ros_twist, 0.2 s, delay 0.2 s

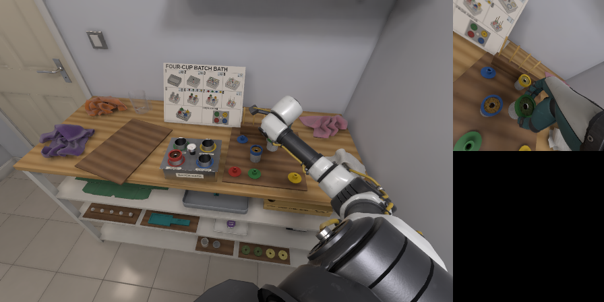R 446 -592 144, 1 0 -100, 62 -79 1, 46, tips 15 15 125, 24 77 126, 6 77 126, -9 40 59, -21 40 54. Base. Head -37 45. Camera 55 -56 695, 57 -43 -70, -60 -80 0

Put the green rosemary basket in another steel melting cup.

twist: {linear: {x: 0.149, y: 0.176, z: 0.034}, angular: {x: 0.01, y: 0.00, z: 0.20}}
gripper: {position: 0.031}
thumb: {thumb_x: 0.000, thumb_y: 0.000, thumb_z: 0.000}
index: {index_x: 0.000, index_y: 0.000, index_z: 0.000}
middle: {middle_x: 0.000, middle_y: 0.000, middle_z: 0.000}
ring: {ring_x: 0.000, ring_y: 0.000, ring_z: 0.000}
little: {little_x: 0.000, little_y: 0.000, little_z: 0.000}
cmd_vel: {linear: {x: 0.000, y: 0.000}, angular: {z: 0.00}}
head: {pan: 0.00, tilt: 0.00}
